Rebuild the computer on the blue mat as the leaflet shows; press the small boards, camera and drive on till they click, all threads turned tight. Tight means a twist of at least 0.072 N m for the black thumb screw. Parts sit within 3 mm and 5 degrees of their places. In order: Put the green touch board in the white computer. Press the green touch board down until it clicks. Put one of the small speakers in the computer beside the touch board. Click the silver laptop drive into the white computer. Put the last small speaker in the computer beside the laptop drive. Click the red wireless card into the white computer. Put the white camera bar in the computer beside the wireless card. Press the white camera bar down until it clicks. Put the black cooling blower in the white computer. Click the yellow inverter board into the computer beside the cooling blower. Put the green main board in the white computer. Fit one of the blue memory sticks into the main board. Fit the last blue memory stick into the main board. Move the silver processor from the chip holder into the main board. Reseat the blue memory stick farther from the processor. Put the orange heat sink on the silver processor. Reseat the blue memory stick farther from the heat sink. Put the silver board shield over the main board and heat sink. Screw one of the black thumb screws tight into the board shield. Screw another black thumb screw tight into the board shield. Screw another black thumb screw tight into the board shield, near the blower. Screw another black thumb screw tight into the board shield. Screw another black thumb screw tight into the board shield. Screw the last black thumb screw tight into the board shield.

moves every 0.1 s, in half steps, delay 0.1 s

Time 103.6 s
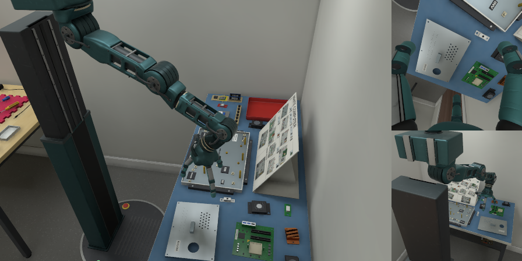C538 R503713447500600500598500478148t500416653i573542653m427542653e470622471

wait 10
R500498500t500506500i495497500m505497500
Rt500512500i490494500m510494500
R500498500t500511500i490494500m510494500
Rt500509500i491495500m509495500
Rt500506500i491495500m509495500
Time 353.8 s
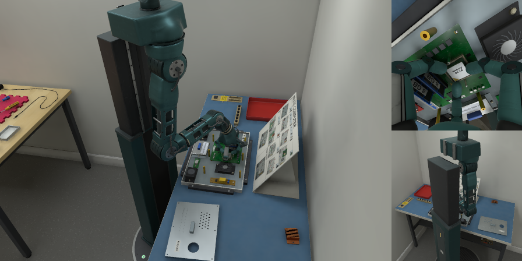C538 R530757524497600497404496472037t500473635i522513636m477513636e463702479

R500464500
R500456500
R500464500
hold
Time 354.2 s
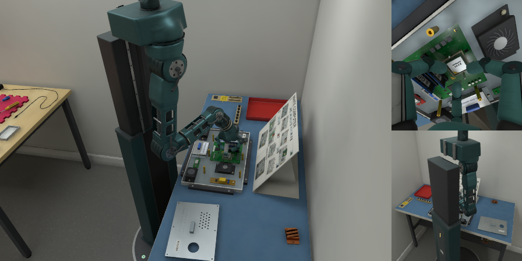C538 R530751524497600497404496472037t500473636i523513636m477513636e464702479

R500496500
hold
hold
R501490502500504500500
R501474504502510499500
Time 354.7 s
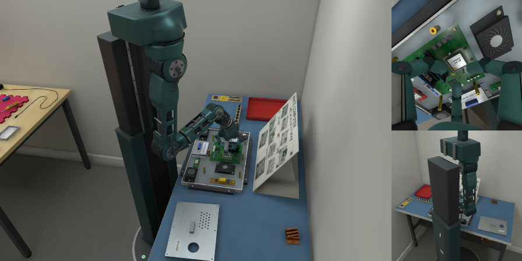C538 R530749524497600497404496472037t500473636i523513636m477513636e464702479

R504468512502522499500
R508476517500534497500
R513484526502548496500
R515488529502560496500
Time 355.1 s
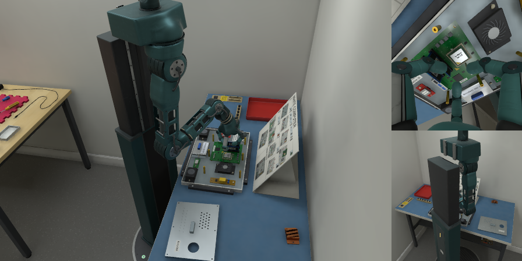C538 R530744526498600498401497486037t500473636i523513636m477513636e467702481

R516490533503568497500
R519494536503572497500
R518496535503570500500
R515496532503562500500
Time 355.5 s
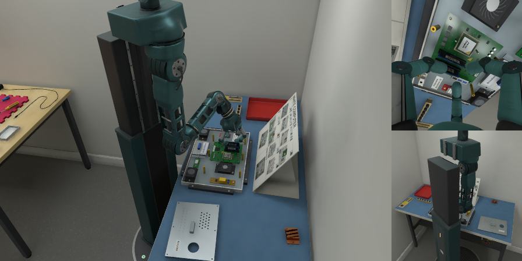C538 R534742532500600501405500531037t500473636i523513636m477514636e476703489

R512498524503550500500
R509498518501538502500
R506498511500524500500
R502498506500510500500
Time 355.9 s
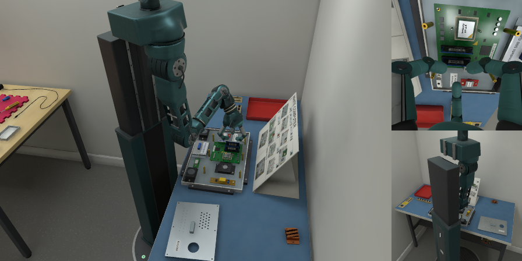C538 R536741537500600503423498564037t500473636i523513636m477514636e483702498

hold
hold
hold
Rt500497503i503502503m497502503
Rt500484511i514508512m486508512
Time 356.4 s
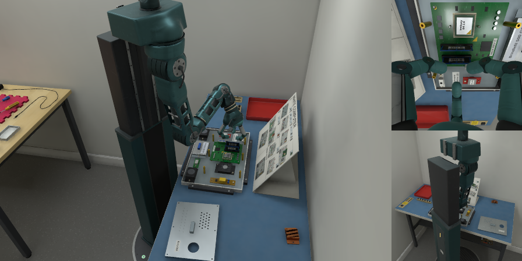C538 R537741538500600503426498567037t500473636i523513636m477514636e484702499

Rt500467517i532519518m468518518
Rt500455513i543525513m457525513
Rt500461505i532519505m468519505
Rt500474499i521512498m479512498
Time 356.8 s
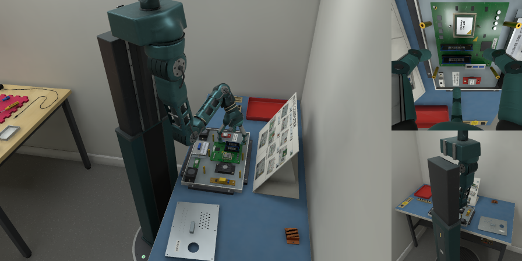C538 R537741538500600503426498567119t500434654i559534655m441534655e484702499

Ri509505498m491505498
hold
hold
Rt500501500i499500500m501500500
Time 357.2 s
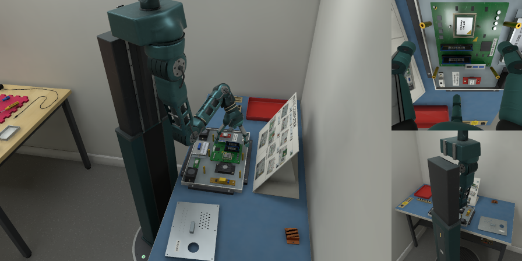C538 R537741538500600503426498567148t500416652i573542652m427542652e484702499

R500498500t500511500i494496500m506496500
R500496500t500513500i489494500m511494500
R500504500t500511500i490494500m510494500
R499514498t500507500i490494500m510494500
R499518498t500505500i490494500m510494500
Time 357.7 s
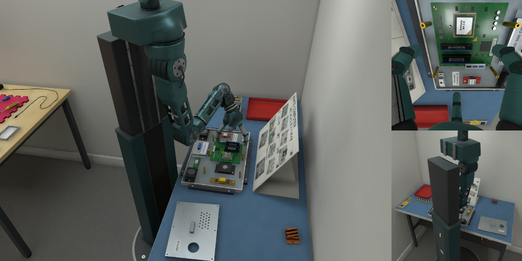C538 R537741538500600503426498567128t500428653i563536653m437536653e484702499

R499514498t500504500i490494500m510494500
R500508500t500505500i490494500m510494500
Rt500507500i490494500m510494500
R500502500t500508500i490494500m510494500
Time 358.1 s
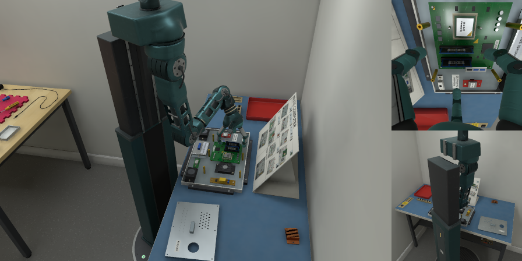C538 R537744538500600503426499567107t500434653i551530652m448530652e483702499

Rt500509500i490494500m510494500
Rt500509500i490494500m510494500
Rt500509500i490494500m510494500
Rt500508500i490494500m510494500
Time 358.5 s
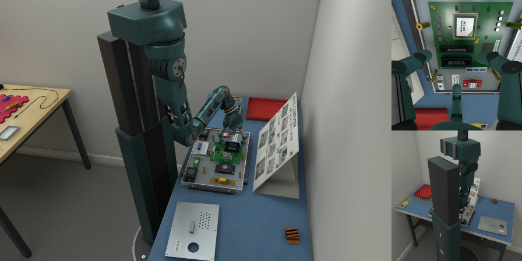C538 R537744538500600503426498567082t500445653i540523653m460523653e483702499

Rt500511500i489494500m511494500
Rt500512500i489494500m511494500
Rt500512500i489494500m511494500
Rt500513500i489494500m511494500
